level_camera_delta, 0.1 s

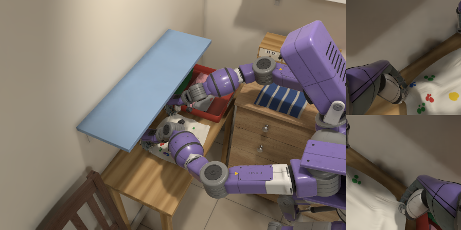R -51 1131 1052, -12 99 5, -89 -13 44, 0, tips 16 44 121, 20 58 124, 4 57 124, -12 54 121. L -145 1132 866, -11 99 6, 88 13 -45, 0, tips 17 -46 121, 21 -60 125, 4 -57 124, -12 -54 122. Base. Camera 1168, -3 73 68, 100 4 0

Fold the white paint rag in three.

R503489498503500505501t501511495i500489496m500495498r500500500 L504489498503500505500t501489495i499512496m500503499r500500500
